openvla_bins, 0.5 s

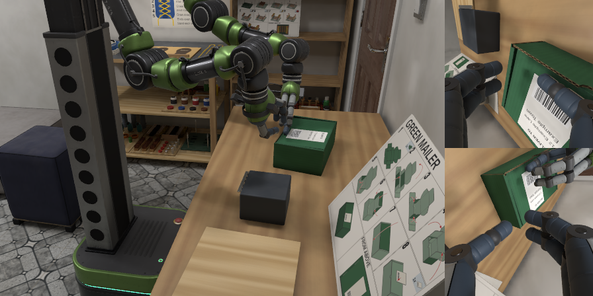R 143 -64 1020, 48 31 82, 38 -92 13, 14, tips 0 -16 146, 12 15 147, -12 15 147. L 193 -67 1178, -18 91 -36, 17 39 90, 40, tips 0 30 146, 12 -27 147, -12 -27 146. Base. Camera 1378, -1 -90 -44

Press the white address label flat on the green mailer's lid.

128 128 128 128 128 128 28 128 128 128 128 128 128 128 128 128 128 96 126 128 128 129 101 128 123 127 128 128 128 128 128 128 128 128 128
